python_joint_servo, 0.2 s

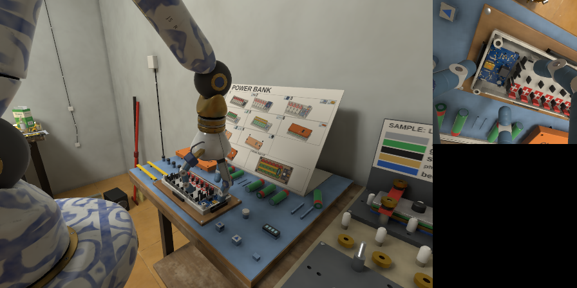R joints -20 17 -18 127 16 38 -105, 411 43 916, 0 8 -100, -10 99 8, 74, tips 0 -45 146, 39 23 147, -39 23 147. Torso joints 530. Base. Camera 197 -349 1184, 48 81 -33, 86 -51 -1
arm.servo_j([-0.353, 0.297, -0.321, 2.212, 0.275, 0.666, -1.839])
arm.gripper.move(0.074)
arm.move_thumb(0.000, -0.045, 0.146)
arm.move_index(0.039, 0.023, 0.147)
arm.move_middle(-0.039, 0.023, 0.147)
torso.move(0.530)
base.move(0.000, 0.000, 0.000)

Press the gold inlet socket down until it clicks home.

arm.servo_j([-0.312, 0.304, -0.279, 2.215, 0.392, 0.667, -1.864])
arm.move_index(0.038, 0.022, 0.147)
arm.move_middle(-0.039, 0.022, 0.146)
